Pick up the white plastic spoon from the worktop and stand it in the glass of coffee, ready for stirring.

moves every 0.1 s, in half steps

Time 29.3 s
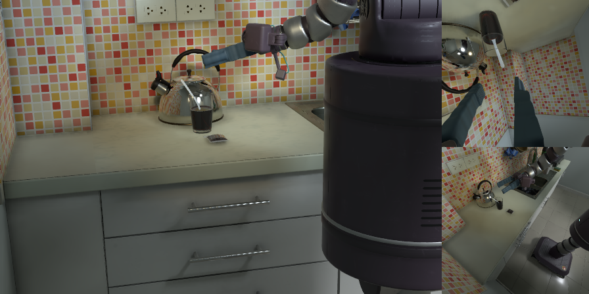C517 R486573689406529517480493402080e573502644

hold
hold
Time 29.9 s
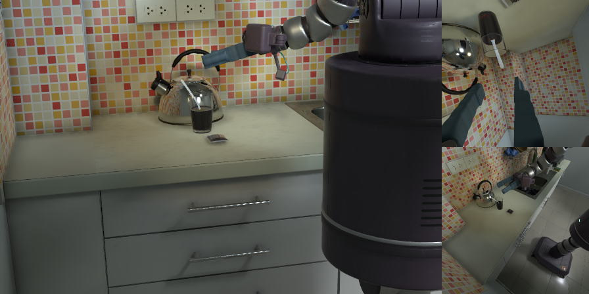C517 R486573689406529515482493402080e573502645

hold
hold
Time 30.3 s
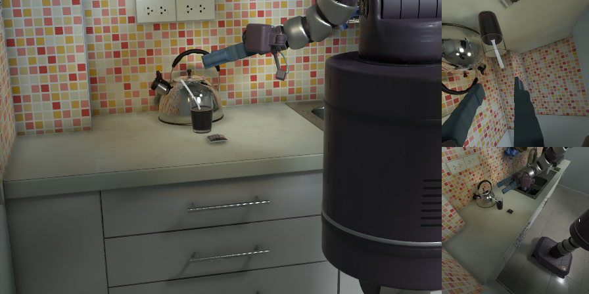C517 R486573689406529515482493402080e574502645

hold
hold
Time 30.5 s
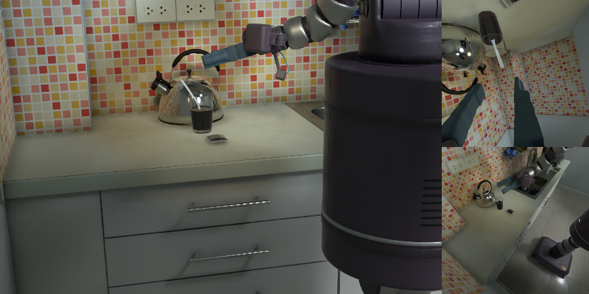C517 R486573689406529515482493402080e574502645

hold
hold
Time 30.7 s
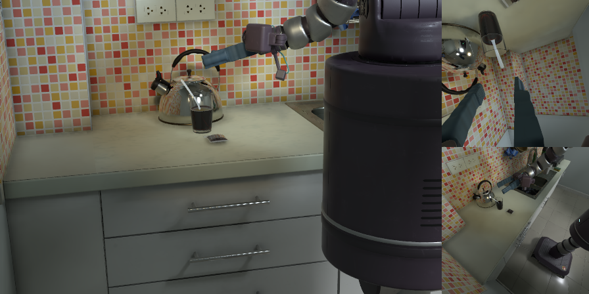C517 R486573689406529515482493402080e574502645

done
